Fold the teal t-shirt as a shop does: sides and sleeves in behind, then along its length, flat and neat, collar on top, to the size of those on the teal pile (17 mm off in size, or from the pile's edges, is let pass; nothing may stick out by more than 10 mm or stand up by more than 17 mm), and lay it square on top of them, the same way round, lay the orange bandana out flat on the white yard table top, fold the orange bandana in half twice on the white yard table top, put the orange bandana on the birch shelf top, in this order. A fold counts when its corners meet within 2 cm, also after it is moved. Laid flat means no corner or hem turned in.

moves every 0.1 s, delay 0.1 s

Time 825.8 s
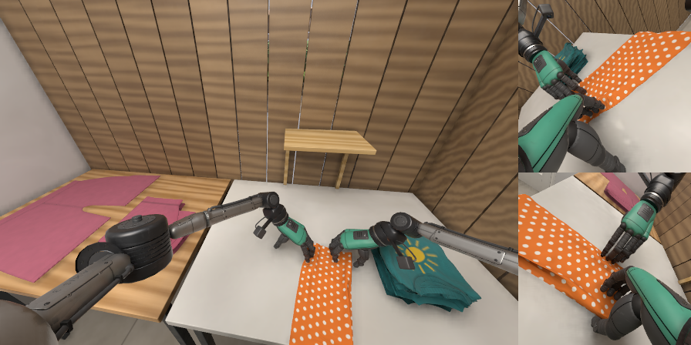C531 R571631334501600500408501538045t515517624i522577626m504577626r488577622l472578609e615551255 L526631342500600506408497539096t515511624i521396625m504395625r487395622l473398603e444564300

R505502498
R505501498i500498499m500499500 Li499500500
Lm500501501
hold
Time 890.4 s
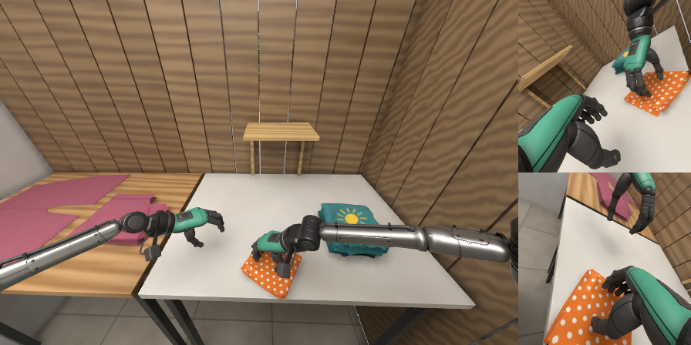C531 R506626329501600499416501554054t515517624i521586626m504586626r487586621l472590609e593544279 L458609341529594519422534447062t515492625i521415625m504415625r487414622l472412609e378557253

R511500514 B485499513
R512500514500503500500 B484499513
R513499514500503500500e500497500 B484499513
R513500514500503500500 B484499514
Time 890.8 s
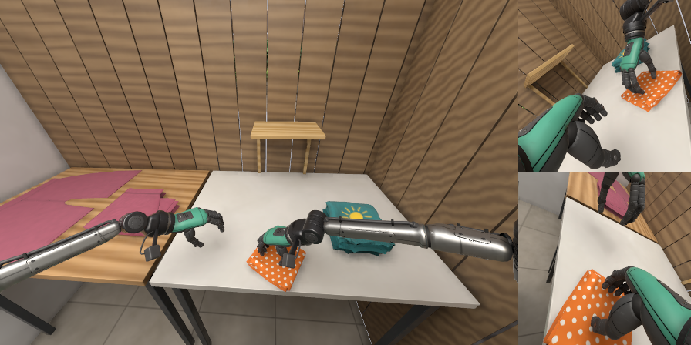C531 R510626335501600499418501557054t515517624i521586626m504586626r487586621l472590609e593544278 L458609341529594519422534447062t515492625i521415625m504415625r487414622l472412609e378557253

R513500515501503500500 B483499514
R513501514 B484499514
R512499513500502499500 B485499513
R511499511500502500500 B487499511
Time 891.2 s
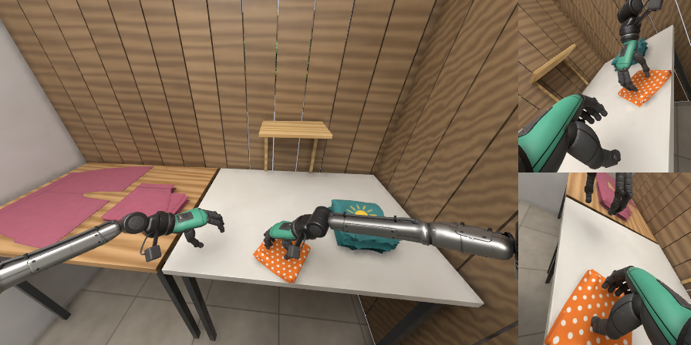C531 R515626341500600500420501561054t515517624i521586626m504586626r487586621l472590609e594544278 L458610342529594519422534447062t515492625i521415625m504415625r487414622l472412609e378557253

R509500510500502500500 B489499509
R508501508500502500500 B491499508
R505500506 B493499507
R503500504500501500500 B495500504
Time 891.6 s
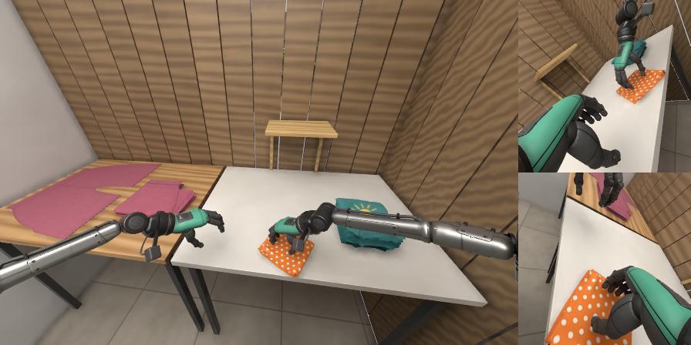C531 R519626345501600499422501563054t515517624i521586626m504586626r487586621l472590609e594545278 L458609342529594519422534447062t515492625i521415625m504415625r487414622l472412609e378557254

hold
hold
hold
hold
